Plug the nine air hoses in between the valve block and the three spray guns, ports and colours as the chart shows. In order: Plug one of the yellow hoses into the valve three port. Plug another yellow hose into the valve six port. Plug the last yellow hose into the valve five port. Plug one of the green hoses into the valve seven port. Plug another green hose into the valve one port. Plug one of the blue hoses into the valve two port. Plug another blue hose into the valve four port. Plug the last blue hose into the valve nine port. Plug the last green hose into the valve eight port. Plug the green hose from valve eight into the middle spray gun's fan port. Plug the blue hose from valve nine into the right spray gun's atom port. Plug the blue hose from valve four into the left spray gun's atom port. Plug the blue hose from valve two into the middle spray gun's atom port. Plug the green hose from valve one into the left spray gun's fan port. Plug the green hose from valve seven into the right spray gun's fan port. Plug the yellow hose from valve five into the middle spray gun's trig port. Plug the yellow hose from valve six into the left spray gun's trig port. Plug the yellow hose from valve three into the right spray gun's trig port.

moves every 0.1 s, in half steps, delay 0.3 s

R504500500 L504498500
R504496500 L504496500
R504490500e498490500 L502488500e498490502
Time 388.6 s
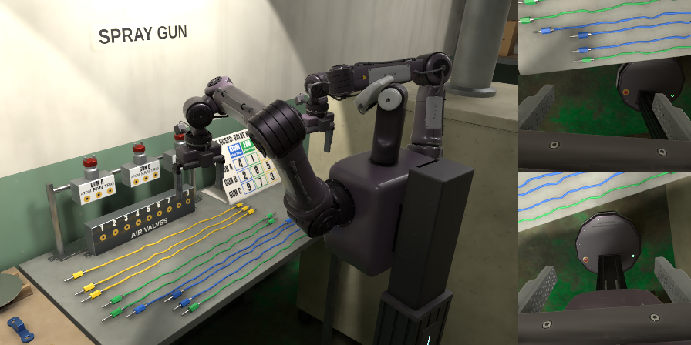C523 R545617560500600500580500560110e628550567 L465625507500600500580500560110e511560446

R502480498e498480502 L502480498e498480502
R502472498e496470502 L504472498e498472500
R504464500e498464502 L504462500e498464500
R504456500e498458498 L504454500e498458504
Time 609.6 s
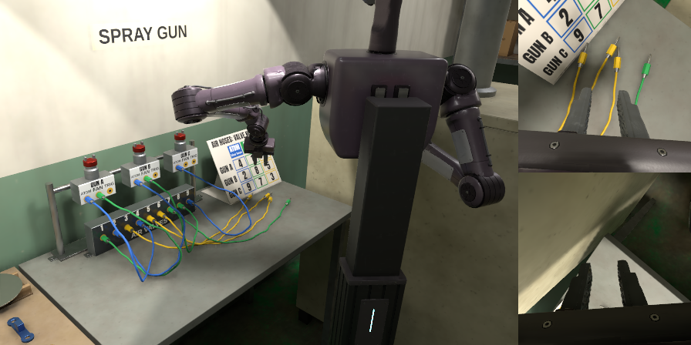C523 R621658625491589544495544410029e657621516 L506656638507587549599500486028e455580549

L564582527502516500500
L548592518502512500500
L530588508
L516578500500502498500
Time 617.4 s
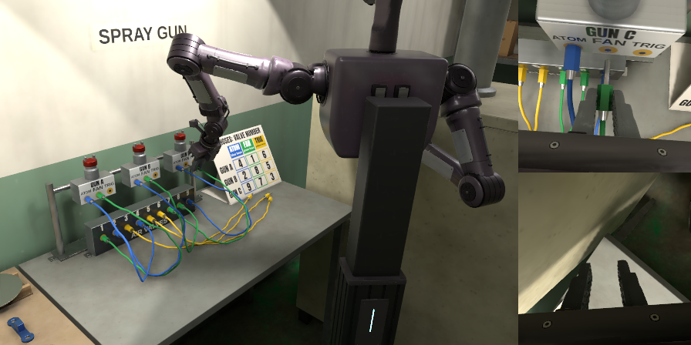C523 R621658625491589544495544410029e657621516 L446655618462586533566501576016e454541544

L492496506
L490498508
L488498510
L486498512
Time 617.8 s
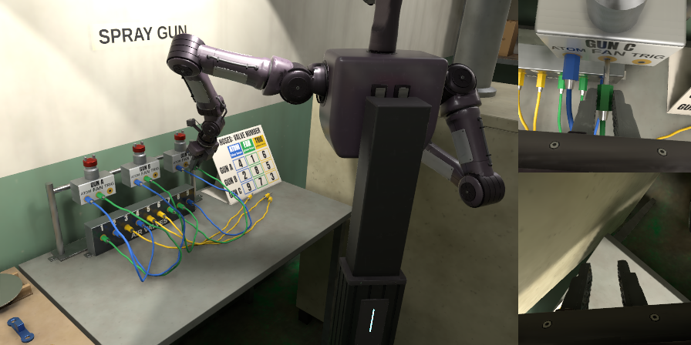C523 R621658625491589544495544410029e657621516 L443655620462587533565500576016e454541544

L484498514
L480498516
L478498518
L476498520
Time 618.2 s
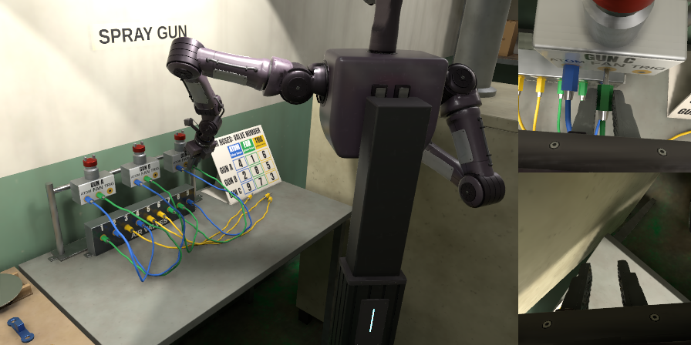C523 R621658625491589544495544410029e656621516 L441655621463587533565500576016e453543544

L470498526502498502500
L466498528
L464498530
L462498530
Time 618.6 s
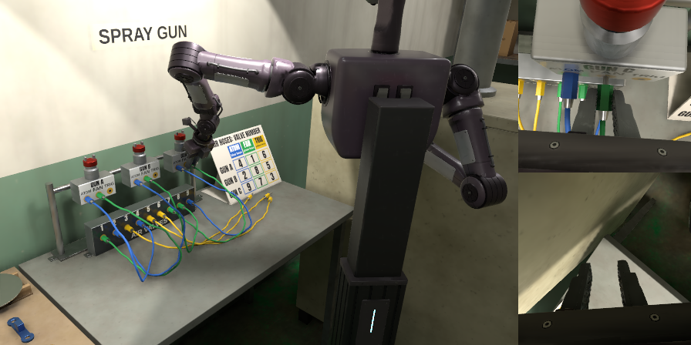C523 R622658624490589544495544410029e657621516 L440655623463587532566500575016e453546544

L470498524
L486496512
L492496506
L500496500
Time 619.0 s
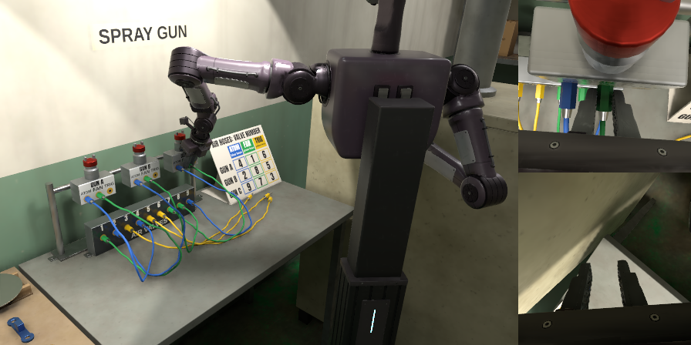C523 R621658624491589544495544410029e657621516 L438655625465589530565500576016e452550544

L506494496
L506494494
hold
hold
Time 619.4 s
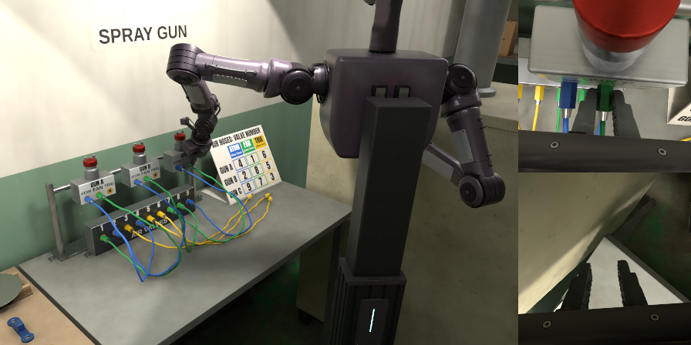C523 R621658625491589544495544410029e657621516 L438655625464588532565500576016e452547544

L506494494502500502512
hold
hold
hold
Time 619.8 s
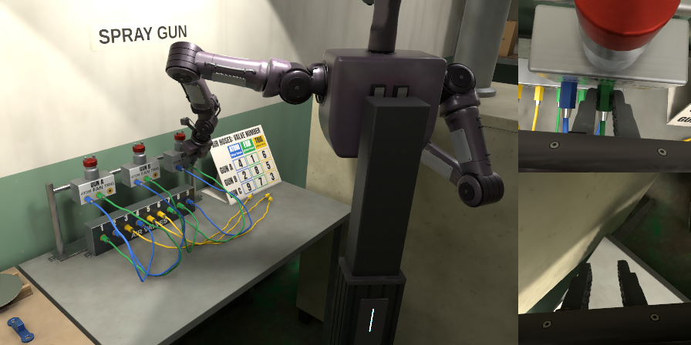C523 R620658625491589544495544410029e656621516 L438655625463587532565500576016e453546544

hold
hold
L506494496
L516482488
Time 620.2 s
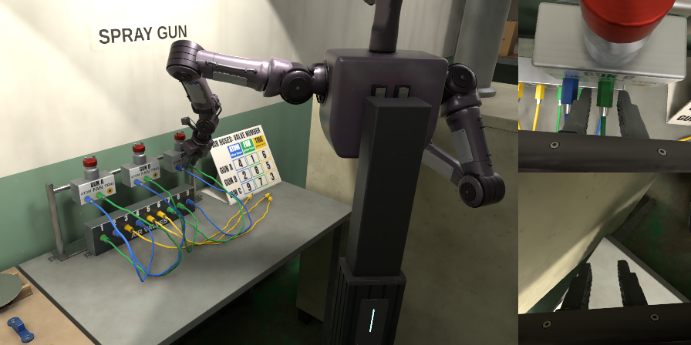C523 R621658624491589544495544410029e656621515 L439654624463587533565499576028e453545544

L530466476
L542452466
L558442463500502502500
L574442469500506500500
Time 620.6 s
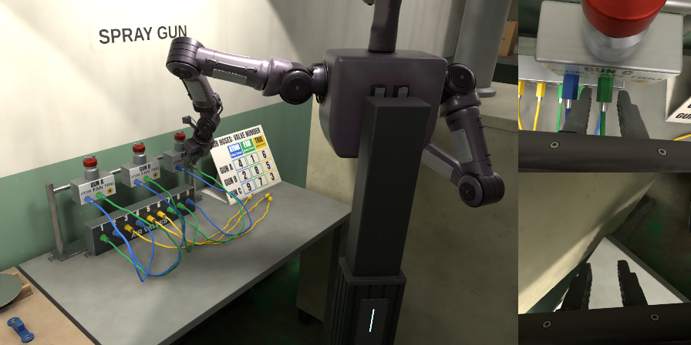C523 R621658625491589544495544410029e657621516 L440652622463587533565499576028e453543544

L588456487500514500500
L598476513500522500500e496510508
L602496535500526500500e478552518
L600510545500530500500
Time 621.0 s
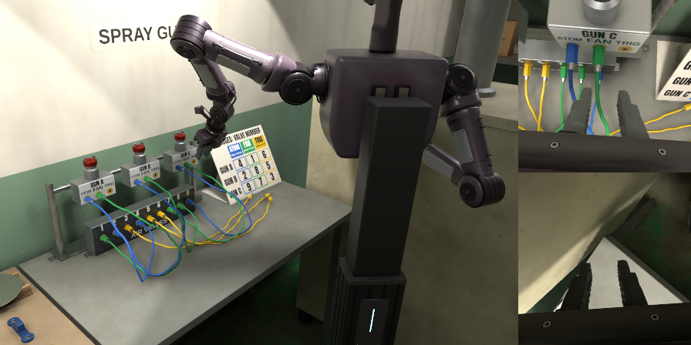C523 R621658624491589544495544410029e656621516 L454641616463586534568500574028e458529541

L594522549500532500500
L586530549500534500500
L578538549500534500500
L572548551500536500500
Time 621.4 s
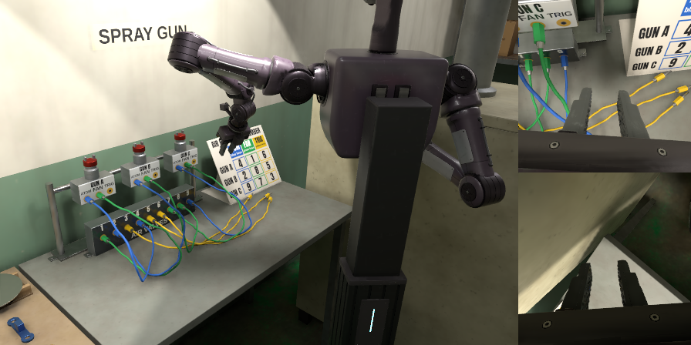C523 R621658625491589544495544410029e657621516 L476641624471586541582500558028e454540544

L569554555500536500500
L563560555502536500500
L559562555502538500500
L556562553500538500500
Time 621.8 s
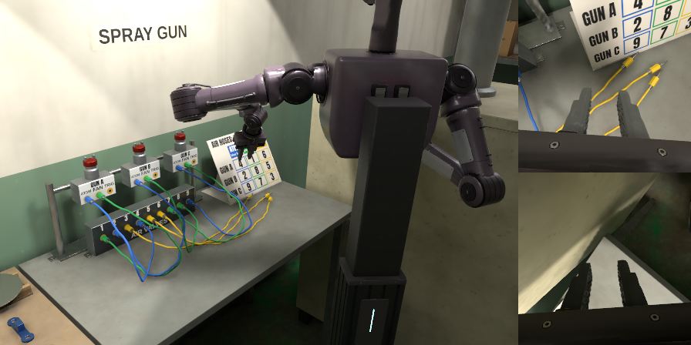C523 R621658625491589544495544410029e657621516 L492651635483587547594500534028e454575545

L556566551502536500500
L554572548502534500500
L548580540502530500500
L542590530502522500500
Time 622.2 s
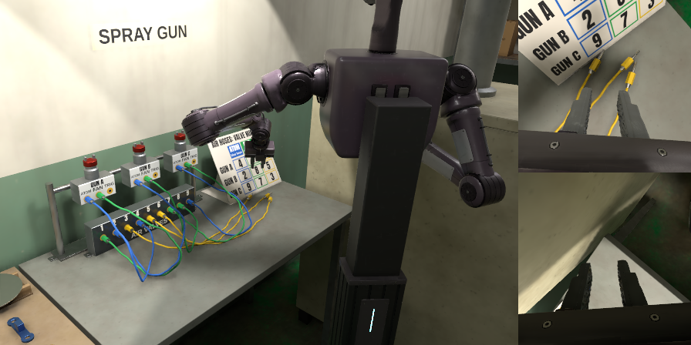C523 R621658625491589544495544410029e657621516 L505665647497587549600500507028e461594550

L532592516502514500500
L520582504
L510566496500502500500
L506548494
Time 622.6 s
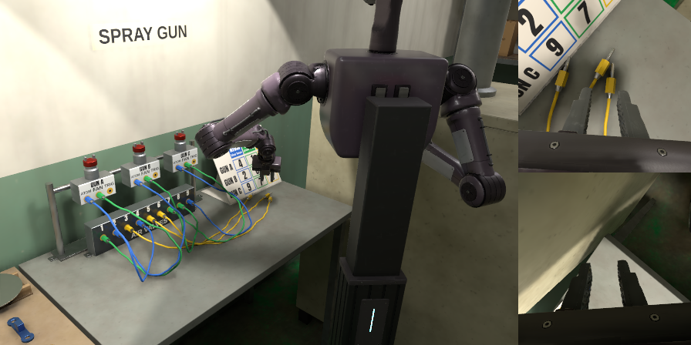C523 R621658625491589544495544410029e657621516 L515684656507587549599500487028e469605556

L502528496
Le500500504
L500502498
L500498500
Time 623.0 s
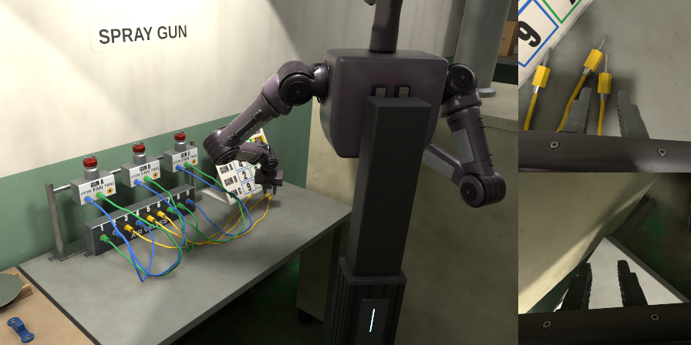C523 R621658625491589544495544410029e657621516 L517697656508587549599500484028e475611557

hold
L502502502
L502514506502500500500
L504526512
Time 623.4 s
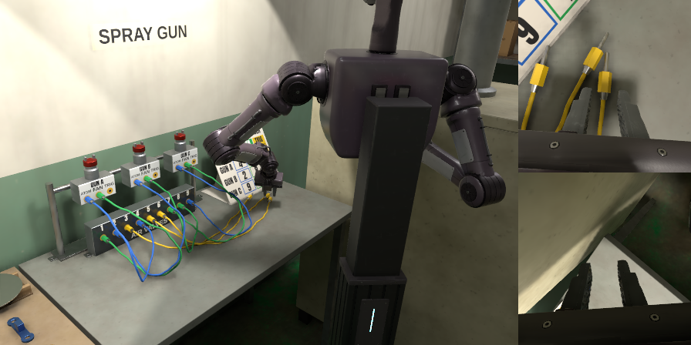C523 R621658625491589544495544410029e657621516 L517698656508587549599500485028e475611558

L504532518
L504532520
L504528514
L504516508
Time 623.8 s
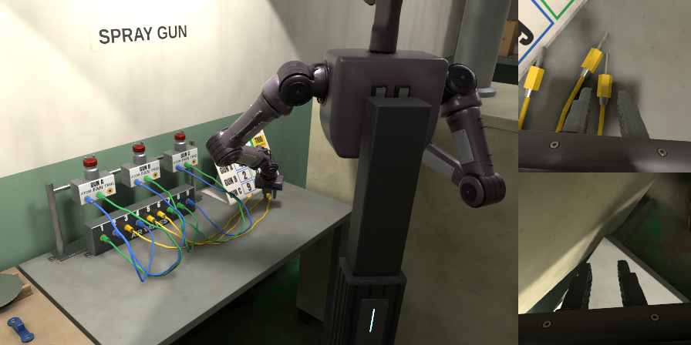C523 R621658625491589544495544410029e657621516 L518702658508586550599500485028e477613559

L502504502
L500500498
L500498498500500500472
L500498498
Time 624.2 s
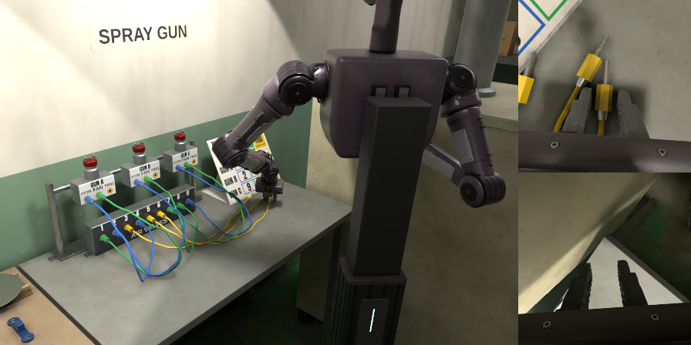C523 R621658625491589544495544410029e657621516 L518707661508586550599500485028e481615563

hold
hold
hold
hold
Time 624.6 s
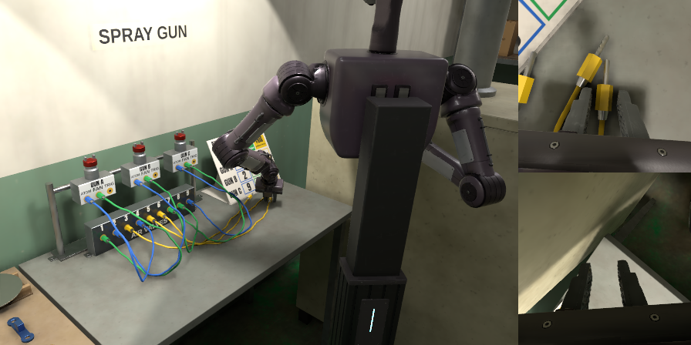C523 R621658625491589544495544410029e657621516 L518707661508586550599500485028e481615563

hold
hold
L498482496
L496462492
L494440490
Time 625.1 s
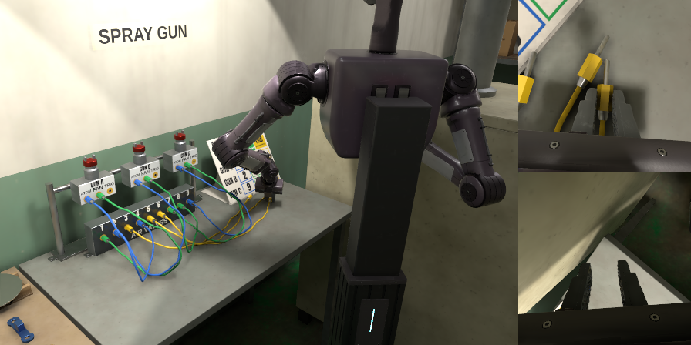C523 R621658625491589544495544410029e657621516 L518707661508586550599500485016e481615563

L492424486
L488408484e458462484
L484400478500498500500
L474398472500492500500
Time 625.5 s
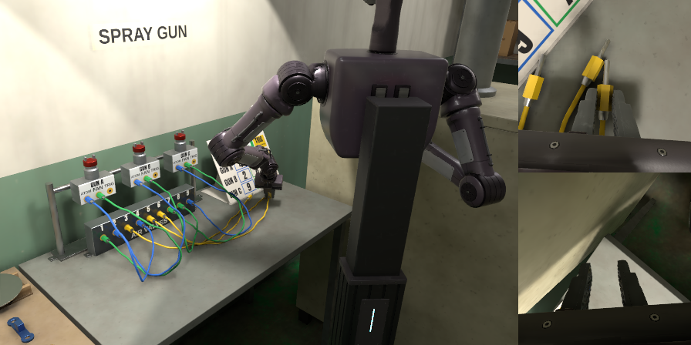C523 R621658625491589544495544410029e657621516 L517700660508586550599500485016e478613560

L466404462500486500500
L456412452500480500500
L450420446498474500500
L443424443498470500500
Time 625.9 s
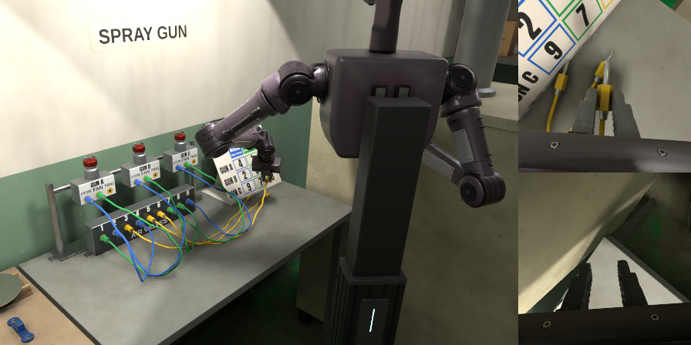C523 R621658625491589544495544410029e657621516 L514682656507586550599500486016e468604555

L441428439500470500500
L439430437500470500500
L439432437500470500500
L441442441498472500500e484322504
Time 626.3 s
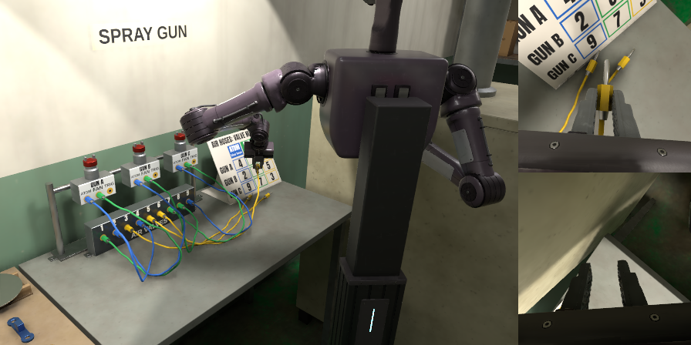C523 R621658625491589544495544410029e657621516 L502661644497586550600500506016e459589548

L443452443498474500500e504340498
L433458441500474500500e524354482
L423464435500474500500
L417474429500474500500
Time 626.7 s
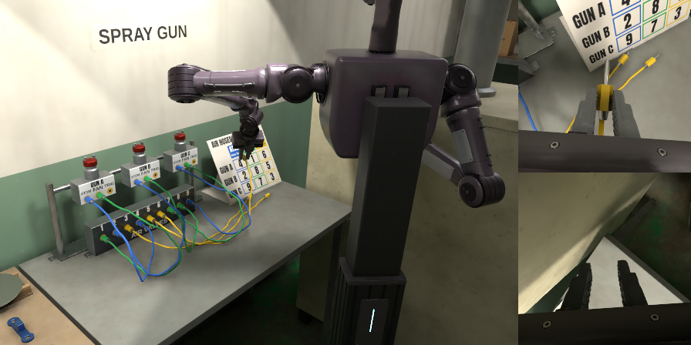C523 R621658624491589544495544410029e657621516 L488647631486586549596500527016e452556545

L415482431500474500500
L413490431500476500500
L411496433500478500500
L411498433500478502500
